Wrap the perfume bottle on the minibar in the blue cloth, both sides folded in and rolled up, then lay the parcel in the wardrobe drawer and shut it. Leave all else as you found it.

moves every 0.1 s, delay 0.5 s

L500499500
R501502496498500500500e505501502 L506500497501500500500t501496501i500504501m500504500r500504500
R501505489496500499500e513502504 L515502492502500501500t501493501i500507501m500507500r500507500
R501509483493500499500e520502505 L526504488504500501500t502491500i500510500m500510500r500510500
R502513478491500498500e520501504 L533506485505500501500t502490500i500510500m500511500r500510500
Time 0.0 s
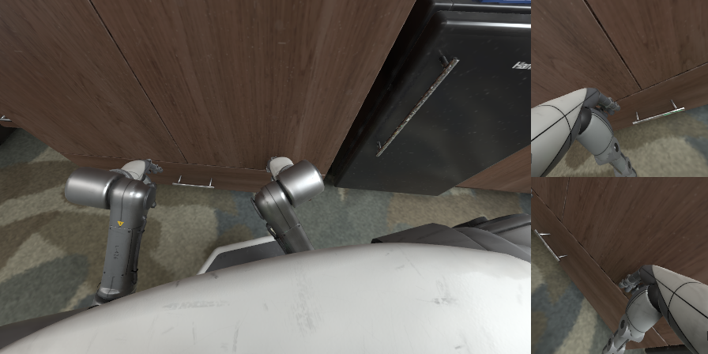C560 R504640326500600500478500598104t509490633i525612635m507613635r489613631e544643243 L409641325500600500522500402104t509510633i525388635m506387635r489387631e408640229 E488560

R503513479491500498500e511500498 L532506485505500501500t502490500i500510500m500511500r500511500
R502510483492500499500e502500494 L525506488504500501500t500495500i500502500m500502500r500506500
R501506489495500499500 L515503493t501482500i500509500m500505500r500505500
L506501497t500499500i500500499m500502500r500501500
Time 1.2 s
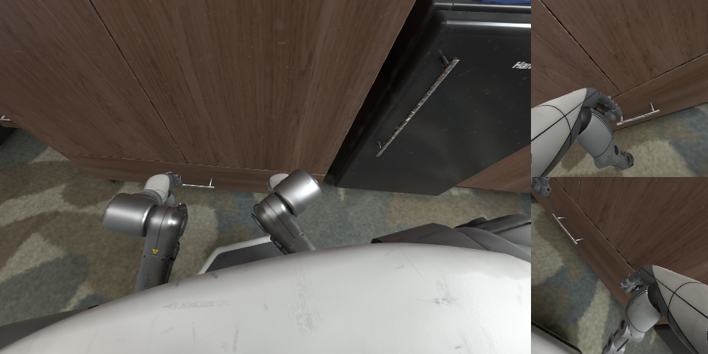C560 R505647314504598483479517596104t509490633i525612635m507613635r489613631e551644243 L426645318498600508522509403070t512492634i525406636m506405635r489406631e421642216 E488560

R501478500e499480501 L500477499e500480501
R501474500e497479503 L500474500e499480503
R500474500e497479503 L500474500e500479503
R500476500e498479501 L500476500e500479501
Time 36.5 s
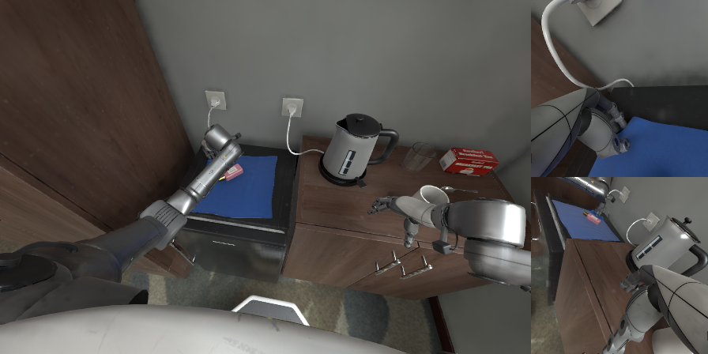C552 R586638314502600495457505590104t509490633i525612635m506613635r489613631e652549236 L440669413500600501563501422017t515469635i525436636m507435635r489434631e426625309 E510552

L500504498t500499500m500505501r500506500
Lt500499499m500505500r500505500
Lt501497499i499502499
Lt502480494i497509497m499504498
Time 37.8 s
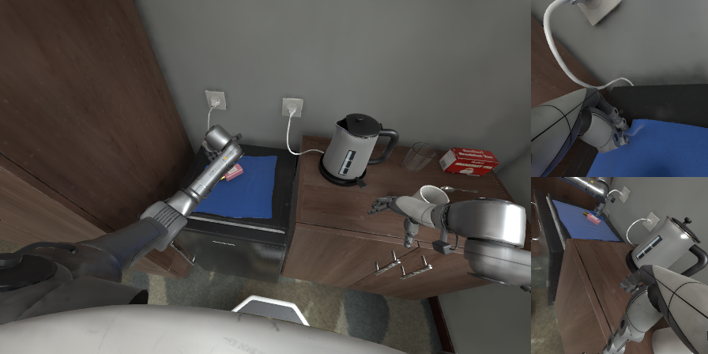C552 R586638314502600495457505590104t509490633i525612635m506613635r489613631e652549236 L440669412500600501563500422000t517461635i526446636m508444635r489448632e426625309 E510552

L508471483t506458478
L513470478t506458478
L517471475t506458478e504503496
L521476472t506458478e507505494
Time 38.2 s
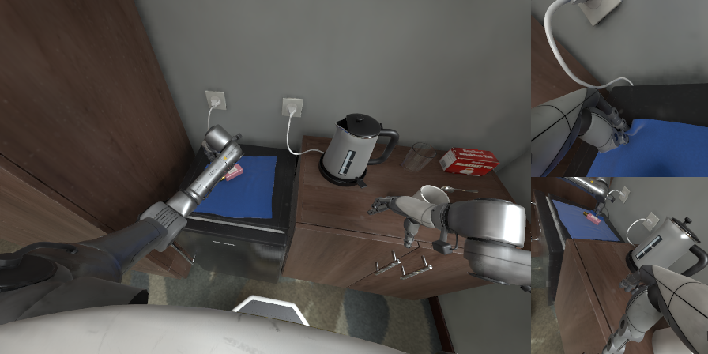C552 R586638313502600495457505590104t509490633i525612635m506613635r489613631e652549235 L441668410500600500563500422000t517461635i526446636m504446635r489448632e425626307 E510552

L524483469t506458478e511507491
L525495468t506458478e513510488
L524505470t506458478e512511485
L519514475t506458478e510510485
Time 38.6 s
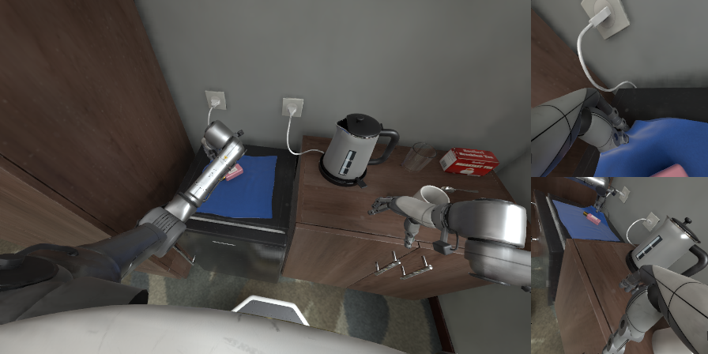C552 R586638313502600495457505590104t509490633i525612635m506613635r489613631e652549235 L445656403500600501563501422000t517461635i526446636m504446635r489448632e426628304 E510552

L514516482t506458478e507507488
L508514489t506458478
L504510493t506458478
L501506496499500499500t506458478
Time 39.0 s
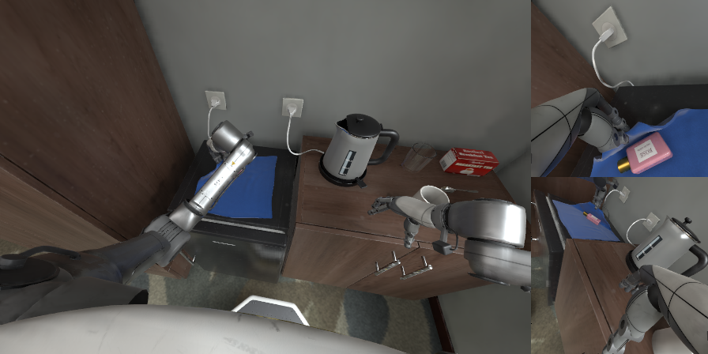C552 R586638313502600495457505590104t509490633i525612635m506613635r489613631e652549235 L454651392500600501563501422000t517461635i526446636m504446635r489448632e429632299 E510552

Lt506458478
Lt506458478
Lt506458478
Lt506458478
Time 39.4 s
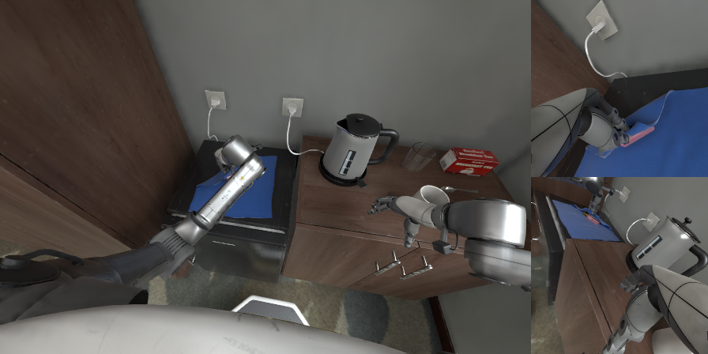C552 R586638313502600495457505590104t509490633i525612635m506613635r489613631e652549235 L461657384500600501563501422000t517461635i526446636m504446635r489448632e432636293 E510552

Lt506458479
L500499499t503472487i496512494m502503497r500493501
Lt499499497i500491500m501485500r500482501
L500500498t497519500i500477500m502476501r500470501
L500500498t496523500i500475499m501479500r500480499
L501500498i499479499m501485500r500491498
L502500497t499507499i499492499m500494500r500496499
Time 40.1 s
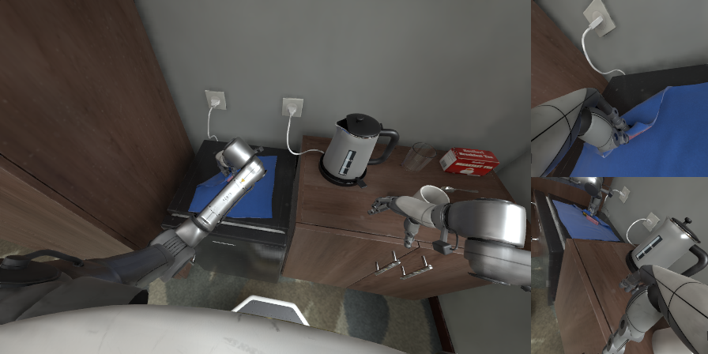C552 R586638313502600495457505590104t509490633i525612635m506613635r489613631e652549235 L461658383500600500563500422000t517461635i526446636m504446635r489448632e432636292 E510552

L504501493t500501500
L507501489t500499500r500497500
L509501487
L510501487
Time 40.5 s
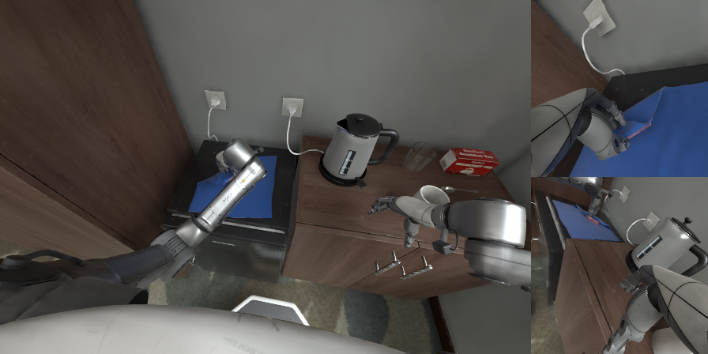C552 R586638313502600495457505590104t509490633i525612635m506613635r489613631e652549235 L462659383500600500563500422033t514474635i526426636m506424635r489422633e432636292 E510552

L510500487
L510499487500501500500
L513494491500507500500
L516489497500514500500
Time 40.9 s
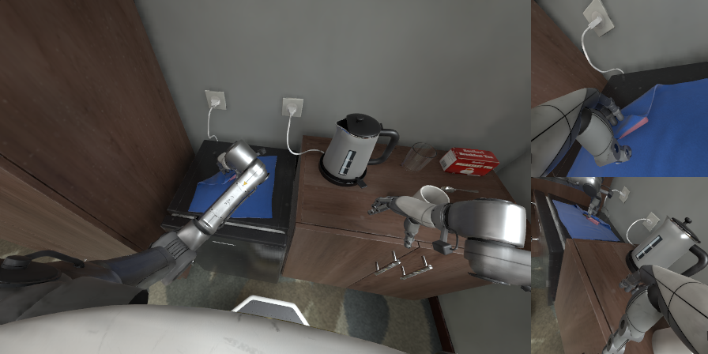C552 R586638313502600495457505590104t509490633i525612635m506613635r489613631e652549235 L465659379500600500563500422047t513481634i525417635m506418635r489418631e434637290 E510552

L516487502500517500500e492495510
L515487506500518500500
L512490510500519500500
L512495512500519500500
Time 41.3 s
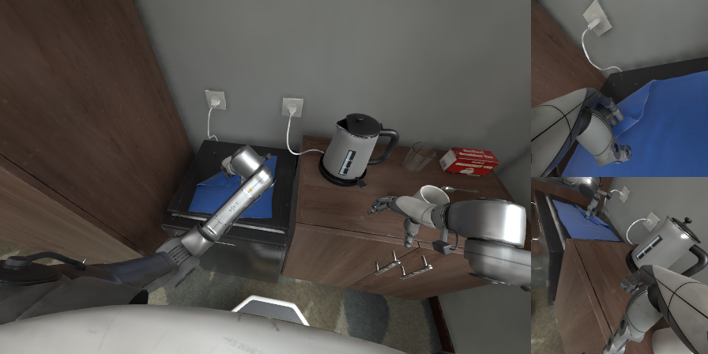C552 R586638313502600495457505590104t509490633i525612635m506613635r489613631e652549235 L469659375500600500562500422047t514480634i525417635m506418635r489418631e435638287 E510552

L511499514500519499500
L510502515500519499500
L510503516500518499500
L510504517501518499500
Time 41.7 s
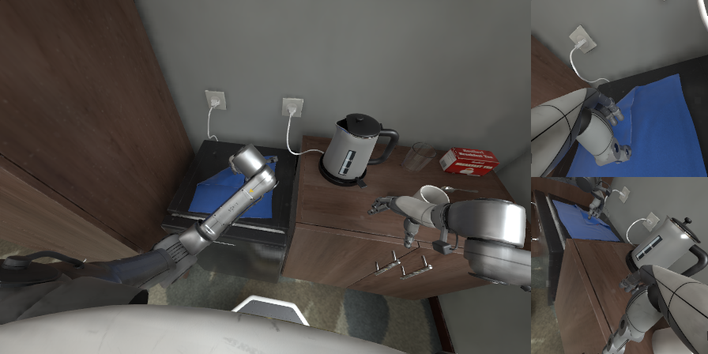C552 R586638313502600495457505590104t509490633i525612635m506613635r489613631e652549235 L476655375499600500543501410046t514480634i525418635m506418635r489418631e433637290 E510552

L510504517501519499500
L509504517500519499500
L510504517500518499500
L510504517500518499500
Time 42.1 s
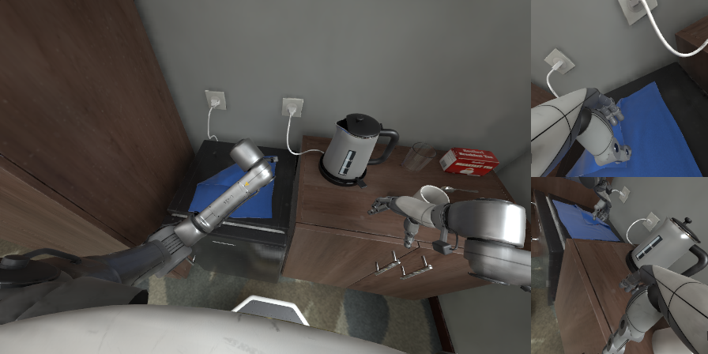C552 R586638313502600495457505590104t509490633i525612635m506613635r489613631e652549235 L481654381499600500515500401046t514480634i525418635m506418635r489418631e429634295 E510552

L510504516501519499500e492485519
L510504517501519499500
L509504517500518499500
L510504517500518499500
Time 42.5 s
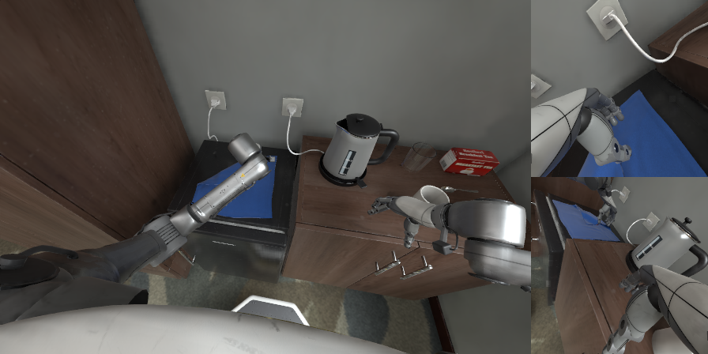C552 R586638313502600495457505590104t509490633i525612635m506613635r489613631e652549235 L486656389499600500487500401046t514480634i525418635m506418635r489418631e425630301 E510552

L510503517500519499500
L510503517501519499500
L510505517501518499500
L509507516500517499500
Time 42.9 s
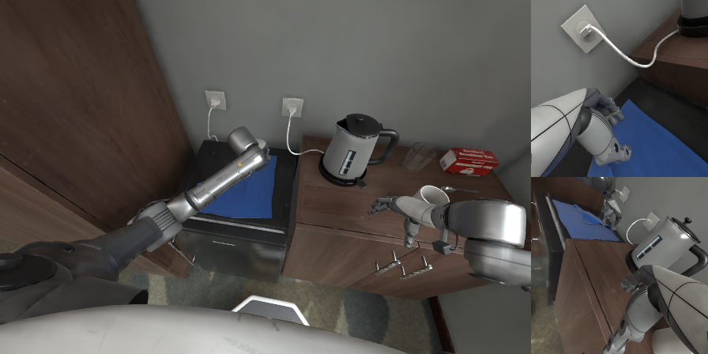C552 R586638313502600495457505590104t509490633i525612635m506613635r489613631e652549235 L491659396499600500461500408046t514480634i525418635m506418635r489418631e423624309 E510552

L506513511500513499500
L503518506500507499500
L500517502
L499510500
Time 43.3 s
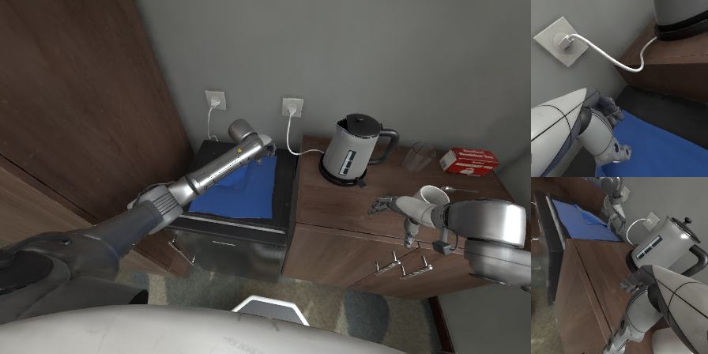C552 R586638313502600495457505590104t509490633i525612635m506613635r489613631e652549235 L496661403499600500437499423046t514480634i525418635m506418635r489418631e423617317 E510552

L499504499
L498503499500500500500i500500501
hold
Li500501501m501500501
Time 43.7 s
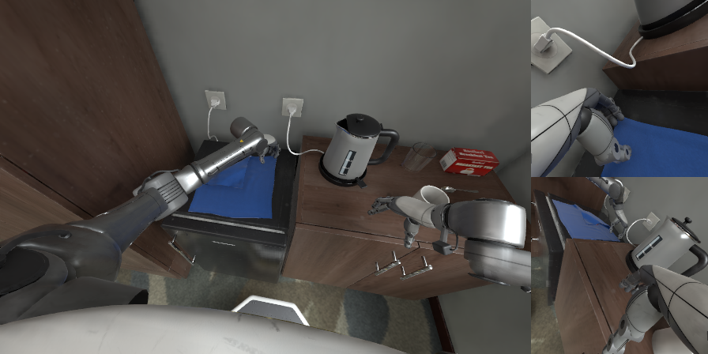C552 R586638313502600495457505590104t509490633i525612635m506613635r489613631e652549235 L500668408499600500423499436046t514480634i525418635m506418635r489418631e428612323 E510552

Lt500498500i500501500m501501501r500502500
Lt501495500i500505500m500504500r500505500
L498504498i500506500m500505500
Lt501495500m500505500r500505500
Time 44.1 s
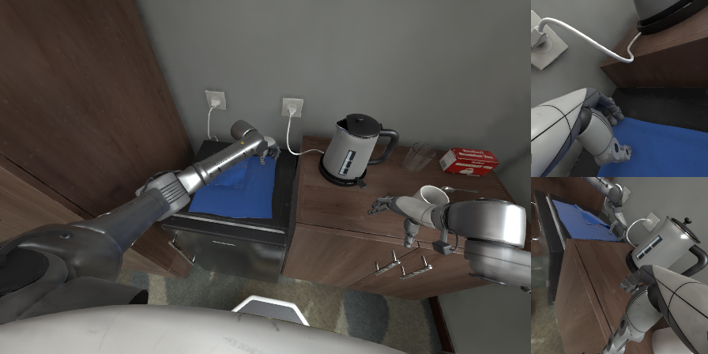C552 R586638313502600495457505590104t509490633i525612635m506613635r489613631e652549235 L500669409500600501423500437046t513480634i525418635m506419635r489418631e429612323 E510552

L497504497t501496500i500506500m500504500r500505500
Lt501496500i500506500m500505500r500505500
L497504497t501496500i500506500r500505500
L497504497t501495500i500506500m500504501r500505500
Lt501495500i500506500m500504501r500505500
L497504497t501495500i500506500m500505500r500505500
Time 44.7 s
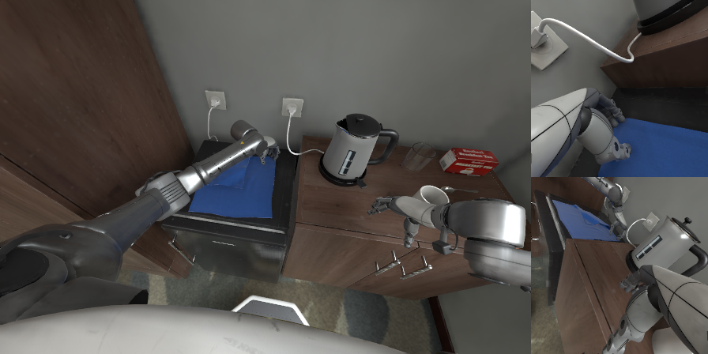C552 R586638313502600495457505590104t509490633i525612635m506613635r489613631e652549235 L500669409500600501423501437038t514477634i525423636m507424635r489423631e428612323 E510552

Lt501495500i500507500m500506500r500505500
L497504497t501495500i500507500m500505500r500505500
Lt501494500i500507500m500505500r500505500
L496505498t501494500i500507500m500505500r500505500
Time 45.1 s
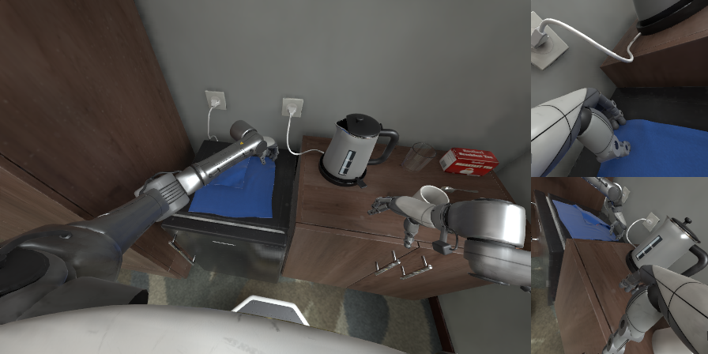C552 R586638313502600495457505590104t509490633i525612635m506613635r489613631e652549235 L499669409500600501423501437027t515473634i525430636m507429635r489430631e428612323 E510552

L496505498t501494499i500507499m500505500r500505500
L496505497t501493500i500507499m500505500r500505500
Lt501493500i500506499m500505500r500505500
Lm500505500r500505500
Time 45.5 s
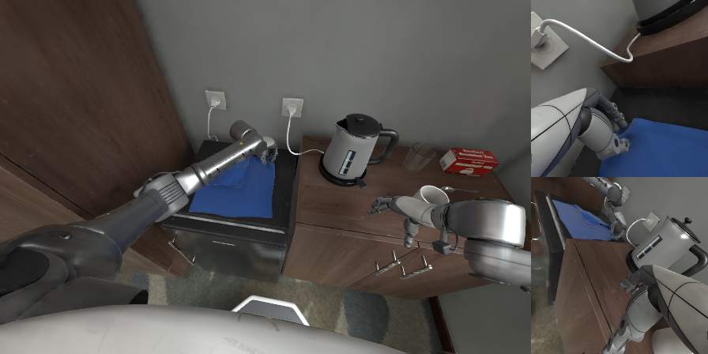C552 R586638313502600495457505590104t509490633i525612635m506613635r489613631e652549235 L499669408500600501423501437015t515468635i525438636m507436635r489437631e427612323 E510552

Lt501497499m500505500r500505500
Lt501494499i499501500m500501500
Lt502480494i497509497m499504498
Lt504466486i495517493m499507496
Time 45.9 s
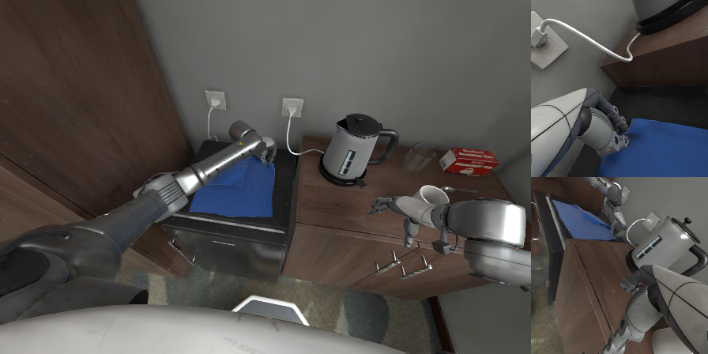C552 R586638313502600495457505590104t509490633i525612635m506613635r489613631e652549235 L499669408500600501423500437005t516464635i525445636m507442635r489442632e427612323 E510552

Lt506456478i493523489m499511494
Lt506456478
Lt506457478
L498504498t506456478
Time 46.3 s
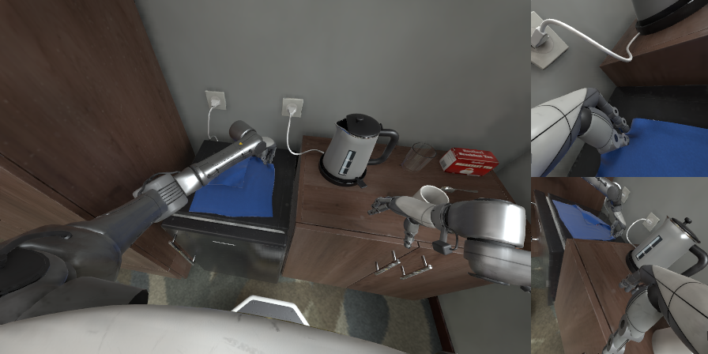C552 R586638314502600495457505590104t509490633i525612635m506613635r489613631e652549235 L498669408500600501423500437001t516463635i526446636m507446635r489448632e427612323 E510552

Lt506457478m499510494e508507495
Lt506457478e518515489
Lt506457478i493523488e524518486
L499504499500500500500t506457478e527516486
Lt506457478e529513487
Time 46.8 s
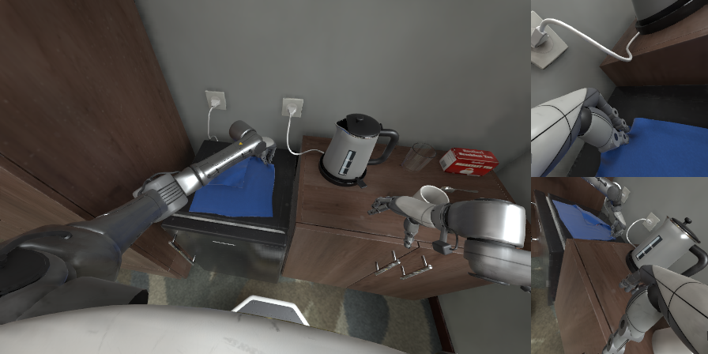C552 R586638314502600495457505590104t509490633i525612635m506613635r489613631e652549235 L498669408499600500423500437000t517461635i525447635m506447635r489449632e427612323 E510552

Lt506457478e530511487
L499504498t506457478
Lt506458478e510502496
Lt506458478
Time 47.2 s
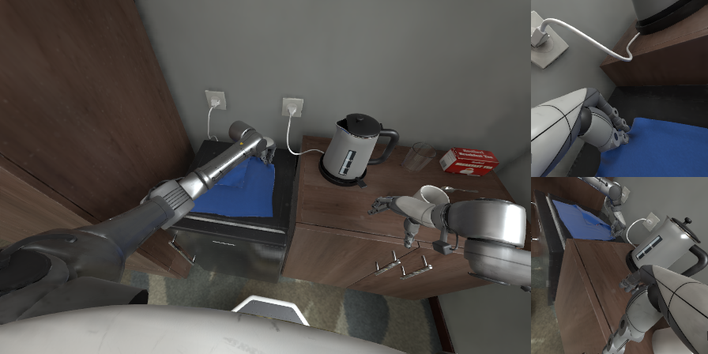C552 R586638313502600495457505590104t509490633i525612635m506613635r489613631e652549235 L498669408500600500423500437000t517461635i526447635m505448634r489449632e432617319 E510552

Lt506458478
Lt506458478
L498503498t506458478
L496497497t506458478e493500501
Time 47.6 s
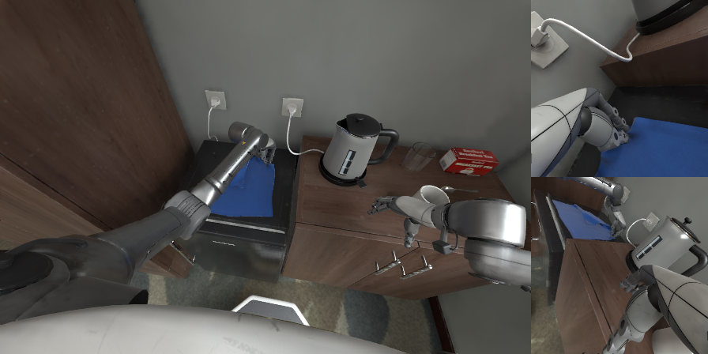C552 R586638314502600495457505590104t509490633i525612635m506613635r489613631e652549236 L498669408500600500422500437000t517460635i525446636m505448634r489449632e443621314 E510552

L493490494t506458478e484500501
L489480491t506458478e481501499
L486472488t506458478
L481470486t506458478
L477471483t506458478
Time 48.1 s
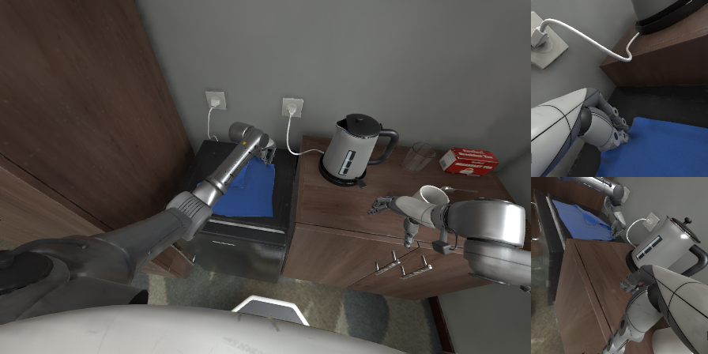C552 R586638313502600495457505590104t509490633i525612635m506613635r489613631e652549235 L498669408500600500422500437000t517460635i525446636m505448634r489449632e442622314 E510552

L474473480t506458478
L471475478t506458478
L469481476t506458478
L467488474t506458478
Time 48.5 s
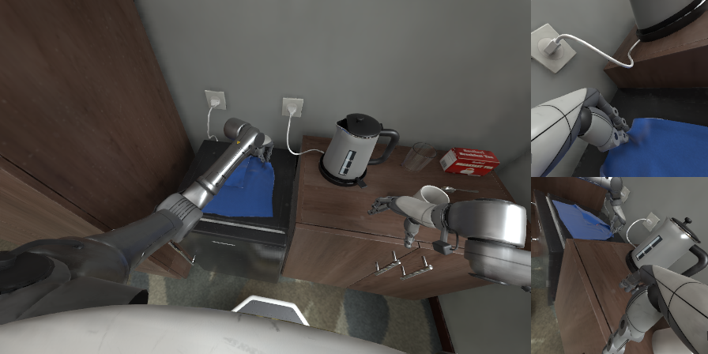C552 R586638313502600495457505590104t509490633i525612635m506613635r489613631e652549235 L494661404499600501423500437000t517460635i525446636m505448634r489449632e436623312 E510552

L466497474t506458478
L466505474t506458478
L469511476t506458478
L475515480t506458478
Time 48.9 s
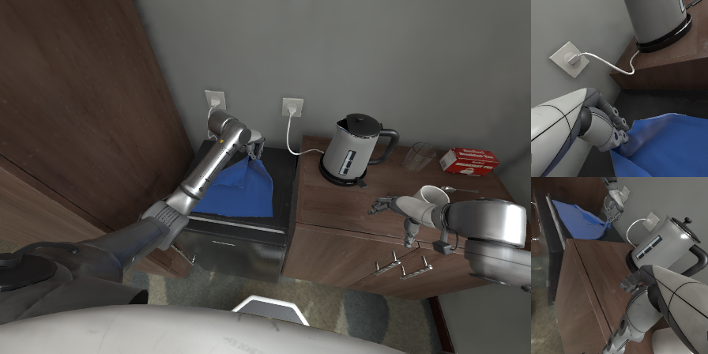C552 R586638313502600495457505590104t509490633i525612635m506613635r489613631e652549235 L484650396500600501423501437000t517460635i526446636m505448634r489449632e426625308 E510552

L481517485t506458478
L486516489t506458478
L490513492t506458478
L493510494t506458478
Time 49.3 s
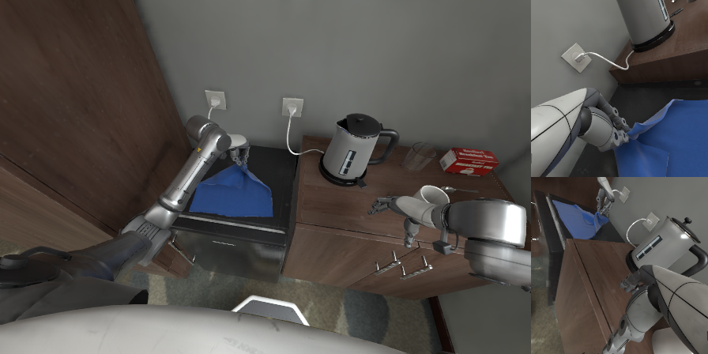C552 R586638313502600495457505590104t509490633i525612635m506613635r489613631e652549235 L471648386500600501423501437000t517460635i526446636m505448634r489449632e414629298 E510552

L496505497t506458478
Lt506458478
Lt506458478
Lt506458478
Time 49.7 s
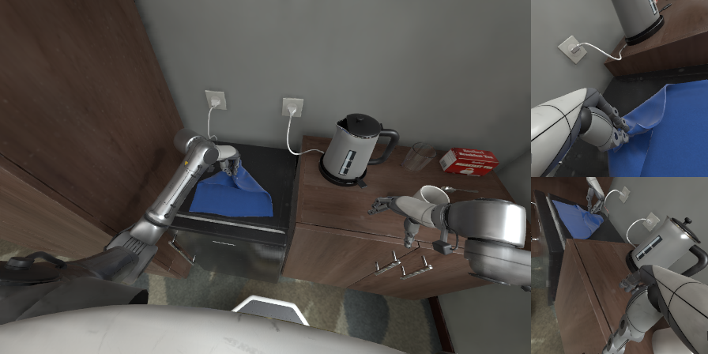C552 R586638313502600495457505590104t509490633i525612635m506613635r489613631e652549235 L462655379500600501423500437000t517460635i526446636m505448634r489449632e408632289 E510552

Lt506458478m501509495
L499500499t503470486i496515493m501501498r500494501
L498501498t499497497i499493500m501487501r500485501
L498501498t497519500i500476501m500474502r500475500
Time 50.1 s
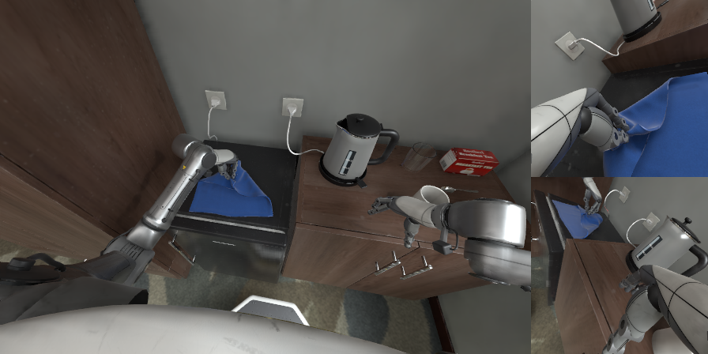C552 R586638313502600495457505590104t509490633i525612635m506613635r489613631e652549235 L461658378500600500423500437000t517460635i526446636m505448634r489449632e407633287 E510552

L498501498t496525500i496473499m500479501r500476499
L497502498t496523500i498479498m500483500
L496502497t499508499i498492499m500492500r500493499
L493501494t500501500m500494500
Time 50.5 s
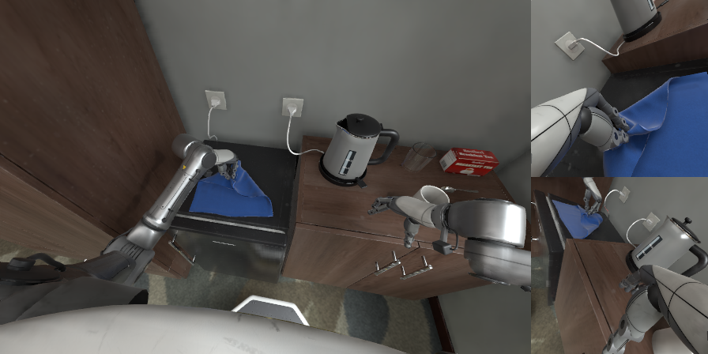C552 R586638313502600495457505590104t509490633i525612635m506613635r489613631e652549235 L461658378500600500423500437000t517459635i527446636m507448634r489447632e407633287 E510552

L490501491i500501501m500496501r500499500
L488501490t500499500
L487501489t500499500
L486501489e494502489
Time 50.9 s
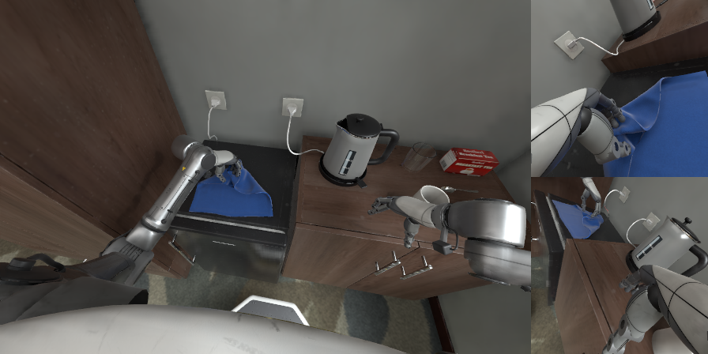C552 R586638313502600495457505590104t509490633i525612635m506613635r489613631e652549235 L460659377500600500423500437042t514480634i525420635m507423635r489420631e407633286 E510552

L485501489m499500500
L483500486
L480499483m500501500
L476499479m500502500
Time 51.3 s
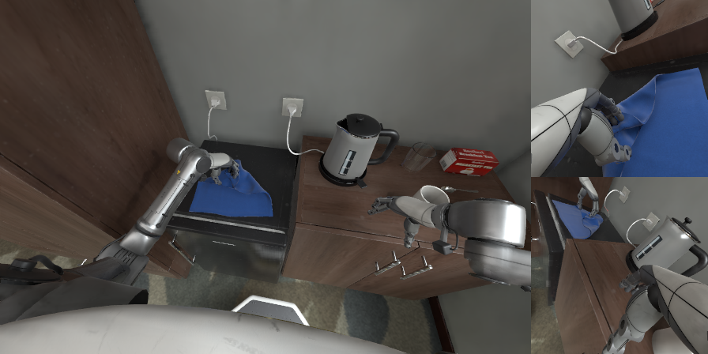C552 R586638313502600495457505590104t509490633i525612635m506613635r489613631e652549235 L456659374500600500423500437047t513481634i525418636m507417635r489418631e404633283 E510552

L471500475
L468505470
L468512468e483497463
L477518476e492500471
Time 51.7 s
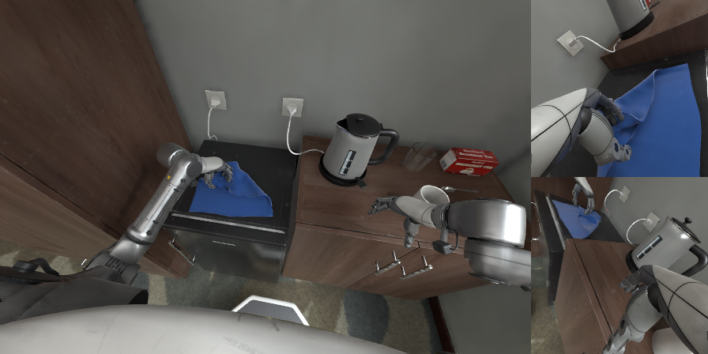C552 R586638313502600495457505590104t509490633i525612635m506613635r489613631e652549235 L449659368500600501423500437047t514480634i525418636m506416636r489417631e398634275 E510552

L488522488e500502484
L497519496499500500500
L499512499
L500506499
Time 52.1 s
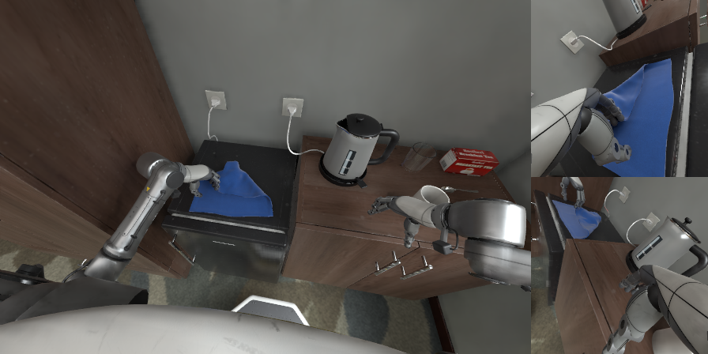C552 R586638313502600495457505590104t509490633i525612635m506613635r489613631e652549235 L439660359500600501423500437046t514480634i525418636m506418636r489418631e391633265 E510552

Li500499500
Lm501500500
hold
Lt500499500i500501500m500501500r500501500
